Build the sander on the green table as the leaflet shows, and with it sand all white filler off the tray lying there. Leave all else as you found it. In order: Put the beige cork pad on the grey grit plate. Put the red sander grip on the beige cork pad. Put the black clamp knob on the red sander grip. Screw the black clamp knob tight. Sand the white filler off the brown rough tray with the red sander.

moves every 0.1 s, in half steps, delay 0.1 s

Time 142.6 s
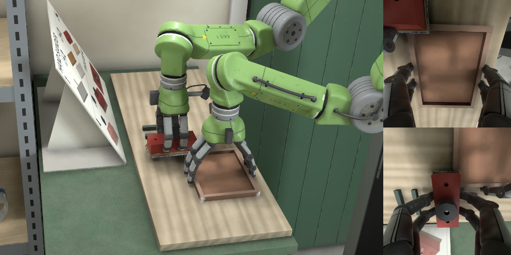C531 R504707569501600499524499403038t518472646i518527646m482527646r482473646e568650613 L530713548500600500597500523126t518574646i518429647m482429647r482573646e607662543

R461502491
R421502481
R434502484
R480500496
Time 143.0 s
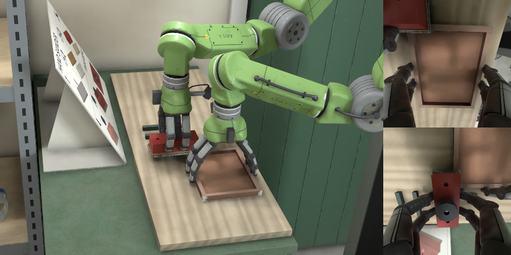C531 R500707568501600500524499403038t518472646i518527646m482528646r482473646e563647611 L531713548500600500597500523126t518574646i518429647m482429647r482573646e606662543

R545498513
R587498522
R574500519
R527502507
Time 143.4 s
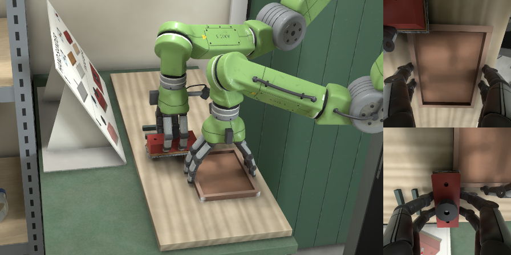C531 R504707569501600499524499403038t518472646i518527646m482528646r482473646e568650613 L530713548500600500597500523126t518574646i518429647m482429647r482573646e607662543

R463502490
R421502481
R432502485
R479500496
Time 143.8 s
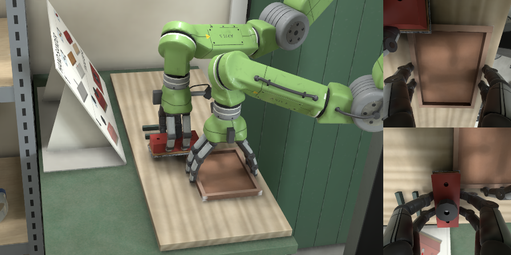C531 R500707568501600500524499403038t518472646i518527646m482528646r482473646e563647611 L531713549501600500597500523126t518574646i518430647m482429647r482573646e606662543

R545498513
R587498522
R574500519
R527502507
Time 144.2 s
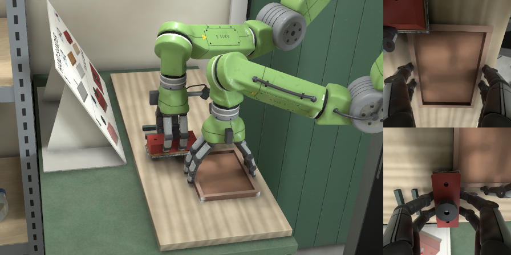C531 R504707569501600499524499403038t518472646i518527646m482527646r482473646e568650613 L530713548500600500597500523126t518574646i518429647m482429647r482573646e607662543

R463502490
R421502481
R432502485
R473498494
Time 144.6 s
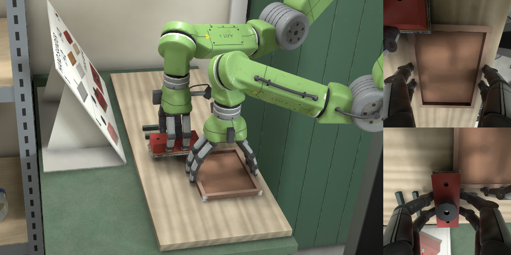C531 R500707568501600500524499403038t518472646i518527646m482528646r482473646e563647611 L531713549501600500597499523126t518574646i518430647m482429647r482573646e606662543

R501486502
R505474511
R505466541
R501464576
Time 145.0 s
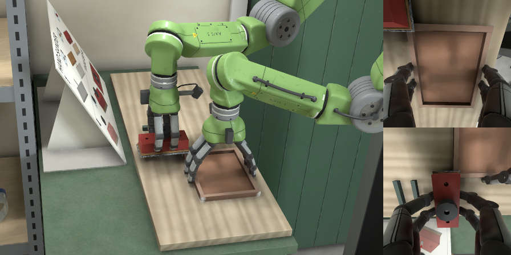C531 R496706568501600500524500403038t518472646i518527646m482528646r482473646e561645610 L530713548500600500597500523126t518574646i518429647m482429647r482573646e607662543

R500474598
R501484600
R504492566
R503496525
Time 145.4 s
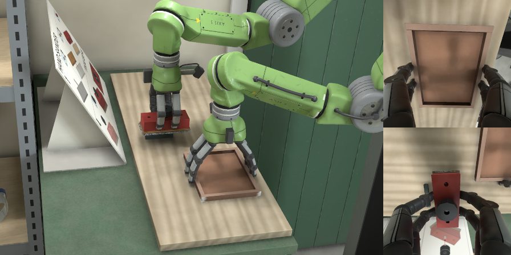C531 R496701585500600499524499403038t518472646i518527646m482528646r482473646e565649619 L530713548500600500597500523126t518574646i518429647m482429647r482573646e606662543

hold
hold
hold
hold
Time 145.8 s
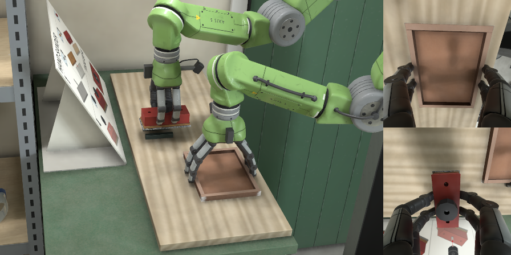C531 R496701588500600500524500403038t518472646i518527646m482528646r482473646e566649620 L530713548500600500597500523126t518574646i518429647m482429647r482573646e606662543

hold
hold
R503496503 L503498503
R503496503 Lt501463505i499566497m499566497r499428497
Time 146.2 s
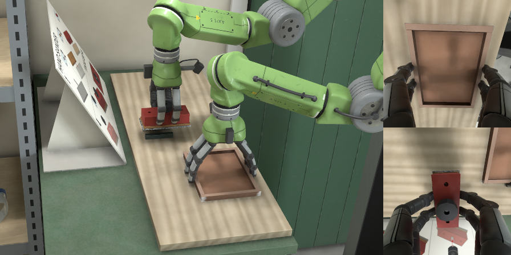C531 R496701588500600500524500403038t518472646i518527646m482528646r482473646e566649620 L530713548500600500597500523126t518574646i518429647m482429647r482573646e606662543

hold
hold
R496476502507496525500 L502474499
R491456504512492552500 L500452496
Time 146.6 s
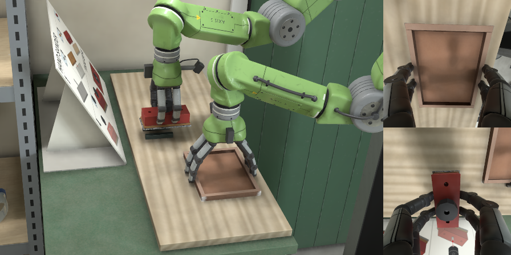C531 R496700589499600500524500403038t518472646i518527646m482528646r482473646e566650620 L530713549501600500597499523126t519574646i518429647m482429647r482573646e606662543

R492436506513490562500 L501440482500502500500
R493428510511490563500 L501442464500506500500
R488426518511488563500 L499444450500508500500
R485430524513486562500 L497448440500510500500
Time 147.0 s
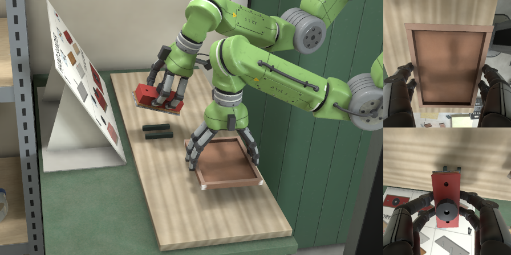C531 R493687591456590507526520406038t518472646i518527646m482528646r482473646e580656624 L530701544500600500598500521126t519574646i518429647m482429647r482573646e605660542

R480440529513482558500 L494446437500510500500
R481452531513480553500 L495446436499510498500
R481468531513478549500 L496446438499510498500
R483480525513476544500 L498446437497510499500
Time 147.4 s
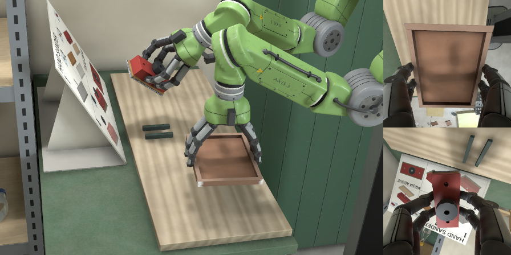C531 R487675596424565506526539412038t518472646i518527646m482528646r482473646e594660631 L529691530500600501599500513126t519574646i518429647m482429647r482573646e601656539

R487494521514476540500 L498446437498510501500
R490504518514476535500 L500448441500510500500
R495512513512476532500 L501466462
R496518511511474530500
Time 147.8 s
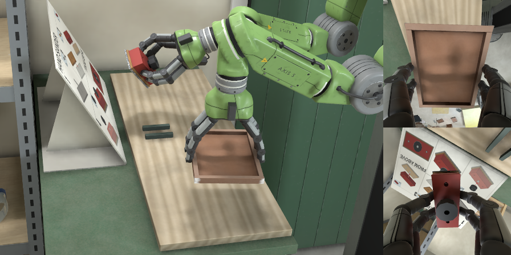C531 R483674600409542496528554421038t518473646i518527646m482528646r482473646e605663639 L528680518500600501600500506126t519574646i518429647m482429647r482573646e598647535

R501524506511474530500
R506528504509476529500
R512528501508476527500 L501498502498500501500
R514528498508476527500
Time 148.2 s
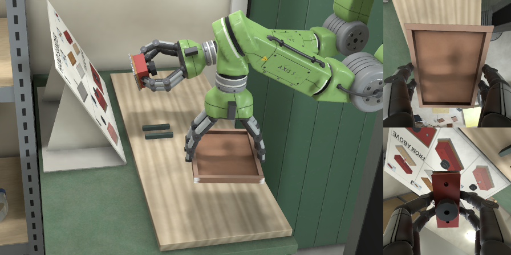C531 R483678600405523482529565430038t518473646i518527646m482528646r482473646e613663642 L528680517500600500600500506126t519574646i518429647m482429647r482573646e598645534

R514520496505480522500
R511514495503484516500
R509506496502488514500
R510506498502490514500
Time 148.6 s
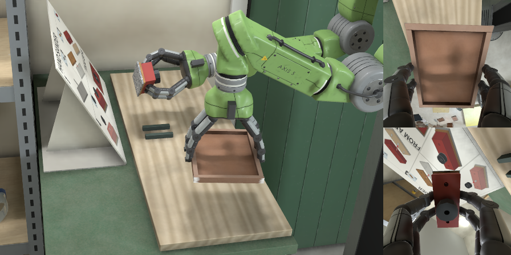C531 R485682598405511470528572437038t518473646i518527646m482528646r482473646e617663642 L528680517500600500600500506126t519574646i518429647m482429647r482573646e598645535

R510504493503486516500
R517508484505478520500
R523510472505470526500
R525506463508466532500
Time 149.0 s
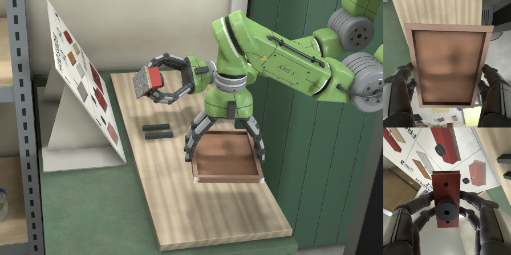C531 R488684596409500459526577442038t518473646i518527646m482528646r482473646e616660641 L528680517500600500600500506126t519574646i518429647m482429647r482573646e598645535

R523500454508464533500
R524496445509458535500e477508493 Le507476501
R522490437512454536500
R522488427514450535500
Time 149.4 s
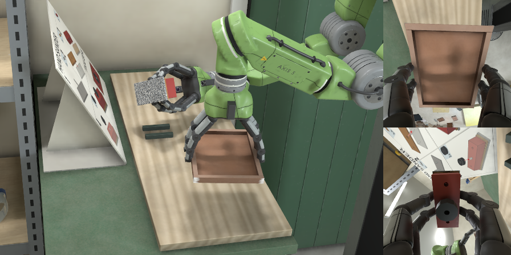C531 R494684585426483435521586454038t518473646i518527646m482528646r482473646e611662639 L528680517500600500600500506126t519574646i518429647m482429647r482573646e598644535

R520488423517448534500
R518488424521446532500
R516488427523444531500
R514490433526444528500
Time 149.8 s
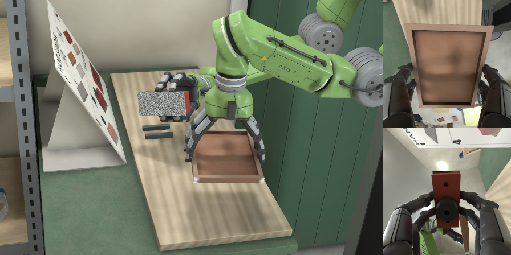C531 R499682569459480411514595472038t518473646i518527646m482528646r482473646e596663636 L528680517500600500600500506126t519574646i518429647m482429647r482573646e599642535

R513490441529446526500
R513492450530446524500
R511494462529454520500
R507494481516474512500
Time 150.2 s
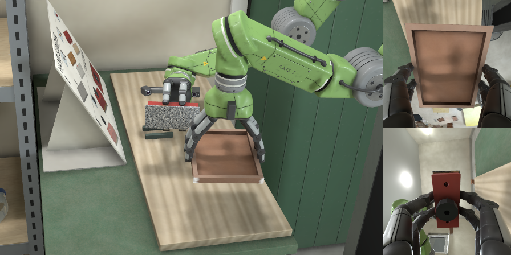C531 R503682557499495400503600495038t518473646i518527646m482528646r482473646e577659633 L528680517500600500600500506126t519574646i518429647m482429647r482573646e599642535

R502494495
hold
hold
hold
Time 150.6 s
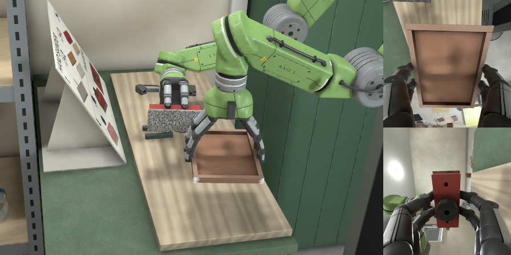C531 R503682555506500400500600500038t518473646i518527646m482528646r482473646e571656632 L528680517500600500600500506126t519574646i518429647m482429647r482573646e599642535

hold
R501496497
Lm500565498r500427497
hold
